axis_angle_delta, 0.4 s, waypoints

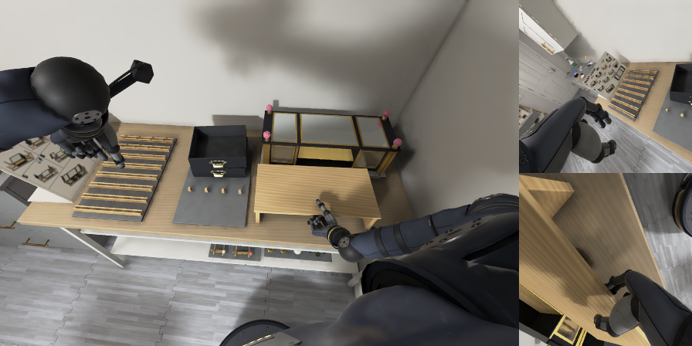R 409 -401 93, 99 -14 0, 0 0 -100, 34, tips 15 22 125, 23 71 126, 6 71 126, -10 40 65, -21 39 59. L 530 101 475, 0 0 -100, -87 -50 0, 29, tips 15 -25 124, 24 -68 125, 7 -69 125, -10 -40 66, -21 -39 60. Base. Head -25 52. Camera 117 -32 828, 56 -26 -79, -43 -90 0

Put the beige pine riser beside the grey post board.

right position: 0.2 0.0 0.1; rotation: -0.11 -0.08 -0.99 0.1; gripper: 2.3; thumb: 0.0 0.6 0.0; index: 0.0 -0.7 0.0; middle: 0.0 -0.5 0.0; ring: 0.0 0.0 0.0; little: 0.0 0.0 0.0
left position: 0.1 0.0 0.0; gripper: 2.9; thumb: 0.0 0.0 0.0; index: 0.0 0.0 0.0; middle: 0.0 0.0 0.0; ring: 0.0 0.0 0.0; little: 0.0 0.0 0.0
base: 0.0 0.0 0.0
